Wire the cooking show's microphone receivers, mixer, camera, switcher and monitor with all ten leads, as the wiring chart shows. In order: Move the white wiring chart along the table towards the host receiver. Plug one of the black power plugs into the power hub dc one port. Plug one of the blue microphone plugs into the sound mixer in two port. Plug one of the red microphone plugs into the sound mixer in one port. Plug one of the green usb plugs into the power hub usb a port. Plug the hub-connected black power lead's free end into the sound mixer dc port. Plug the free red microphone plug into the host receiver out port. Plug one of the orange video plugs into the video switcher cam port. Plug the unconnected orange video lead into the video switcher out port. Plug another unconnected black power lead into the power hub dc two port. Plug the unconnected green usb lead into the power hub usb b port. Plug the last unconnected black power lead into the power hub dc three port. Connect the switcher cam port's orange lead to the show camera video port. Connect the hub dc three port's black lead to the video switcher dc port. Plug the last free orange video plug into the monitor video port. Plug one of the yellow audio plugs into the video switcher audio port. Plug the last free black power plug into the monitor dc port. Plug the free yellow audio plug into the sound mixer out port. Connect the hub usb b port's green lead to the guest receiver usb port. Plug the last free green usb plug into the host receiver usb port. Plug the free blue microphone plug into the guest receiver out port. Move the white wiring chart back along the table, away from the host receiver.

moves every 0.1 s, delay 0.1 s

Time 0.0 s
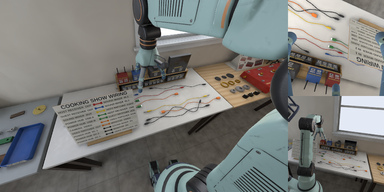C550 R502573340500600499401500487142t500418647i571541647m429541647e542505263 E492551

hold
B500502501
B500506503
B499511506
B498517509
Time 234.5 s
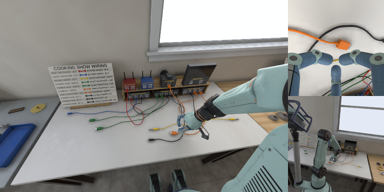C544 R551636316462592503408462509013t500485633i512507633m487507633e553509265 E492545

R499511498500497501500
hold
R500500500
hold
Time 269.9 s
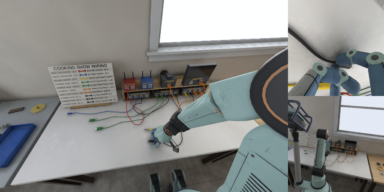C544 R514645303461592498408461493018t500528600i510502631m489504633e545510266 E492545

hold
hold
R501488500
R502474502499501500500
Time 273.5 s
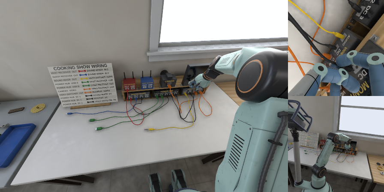C544 R592614387495593537489463592015t500528602i509504631m492502630e564523289 E492545

hold
R500500500
hold
hold
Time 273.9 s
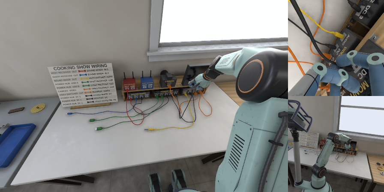C544 R592614387495593537489462592015t500528602i509504631m492502630e564523289 E492545

hold
hold
hold
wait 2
R500500501498497499500
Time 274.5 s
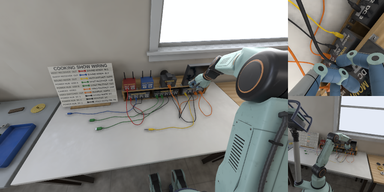C544 R592614387495593537489462592015t500528602i509504631m492502630e564523289 E492545

R500500503495494499500
R500501503494493499500
R500501503495494499500
R500501504497496500500
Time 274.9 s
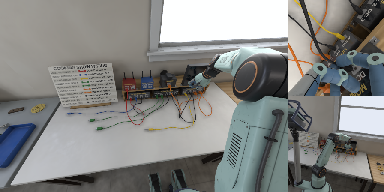C544 R592614387493595530481469593015t500528602i509504631m492502630e565526292 E492545

R502503505
R503503505
R502503504
R500501504
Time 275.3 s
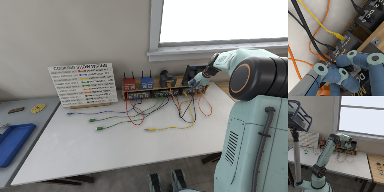C544 R593615389492596528478471593015t500528602i509503630m492502630e566529295 E492545

R499499504
hold
hold
hold
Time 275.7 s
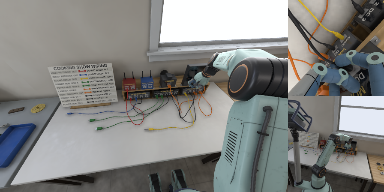C544 R593615390492596528478471593014t500528602i509502630m492501629e566529295 E492545

R499500504501502500500
R498500507503503500500
R498500509504504500500
R499500509504504501500
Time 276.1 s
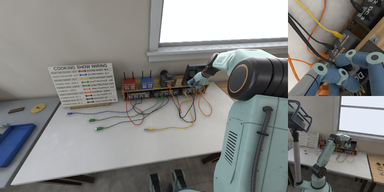C544 R593615392493595531481468593014t500528602i509500629m492499628e566529295 E492545

R499500510503503501500t500499497
R498500511503503500500i494506500
R498500512504504500500m505505499
R498499512504504500500i495506500m506506499
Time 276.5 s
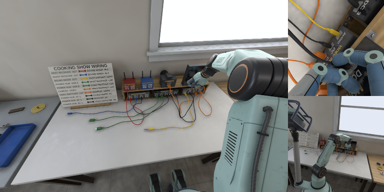C544 R592615394494593536486464592015t500527600i510497628m492496627e566529295 E492545

hold
Rt500501501
R499500503501500500500
R500500498
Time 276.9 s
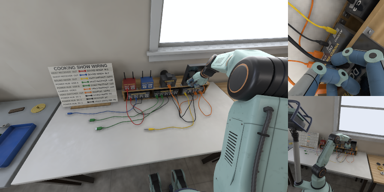C544 R592615395495592538488461592016t500528600i510495627m492495627e565528294 E492545

R500501495
R500500493t500499499
R500500495m506502497
Ri495500497m507500496
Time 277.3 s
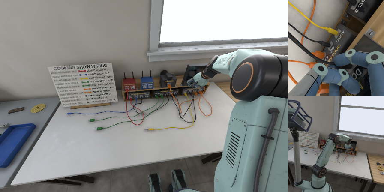C544 R593615392495592539488461591014t500528600i510502630m492502630e565526292 E492545

Ri494500497m507500496
hold
R500500499t500490514i501504503m497504503
R500500498t500464531i503506503m494506503
R501500496i504506504m494506504
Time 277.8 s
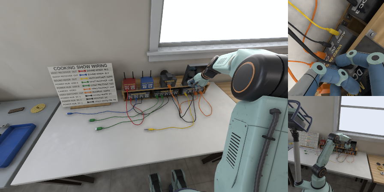C544 R593615392495592539489461591012t500522607i510504631m491504631e565526292 E492545

R501500496t500473518i504505503m495505503
R501497496t500481509i501501500m499501500
R501489493499498500500t500486506i500499499m501499499
R501481488498494499500t500488505
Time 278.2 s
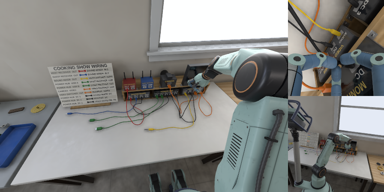C544 R593614390495592539488461591014t500488632i513509634m486509634e564524290 E492545

R499479476498489498500t500497501i499499499
R495483465497485498500t500503499
R484494462496482498500t500505498
R472505467496481498500
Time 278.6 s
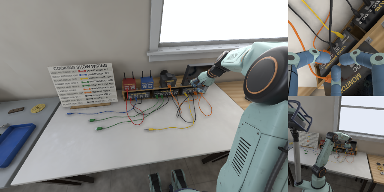C544 R591606378491593534471464589015t500483634i513508633m487508633e562517281 E492545

R464512470496481499500t500502499
R462514471496482499500
R461514471497482500500
R461513472498481500500
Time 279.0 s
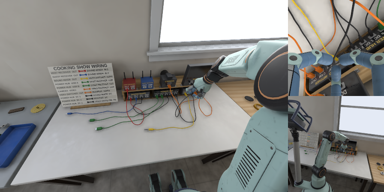C544 R575611364484595526446470579013t500485633i513507633m487508633e556513273 E492545

R461513472498481500500
R461514472498482501500
R460514472498482501500
R461513472498481502500
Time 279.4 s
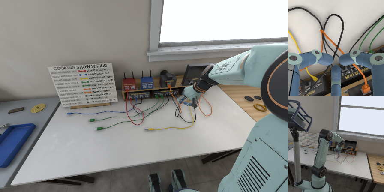C544 R558617352478596519426471561013t500485633i512507633m487508633e552510268 E492545

R461513472499481502500
R460514472500482502500
R460514472500482503500
R461514472500481503500
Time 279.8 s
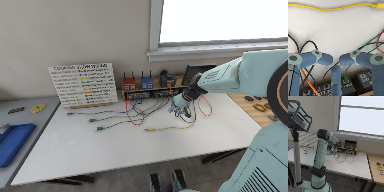C544 R539623339471595511413469538013t500485633i512507633m487508633e549509264 E492545

R462514473500481503500
R461516473500482504500
R464521476501483505500
R470525480501484504500
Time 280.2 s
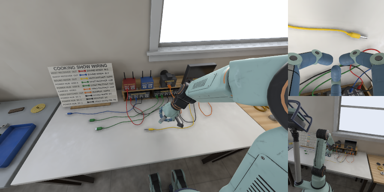C544 R522630327465594503407465512013t500485633i512507633m487508633e547509264 E492545

R481525487501488503500
R491521494501493502500
R498512498500497502500
R500504500
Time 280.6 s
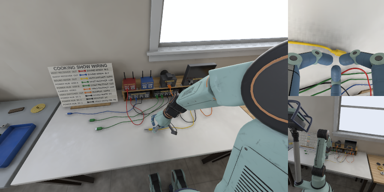C544 R515640322462592498408462497013t500485633i512507633m487508633e545512271 E492545

R500500500500500500500
R500500500
hold
Rt500507504
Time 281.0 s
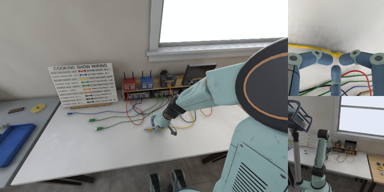C544 R515640322461592498408461497013t500485633i512507633m487508633e545512271 E492545

Rt500509503
Rt500515494
Rt500517490
Rt500517489
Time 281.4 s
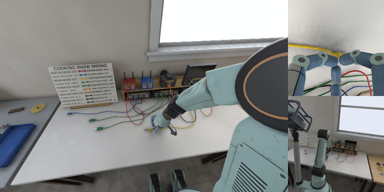C544 R515640322461592498408461497004t500500630i512508633m487508633e545512271 E492545

Rt500515488
Rt500514487
Rt500513486
Rt500512485
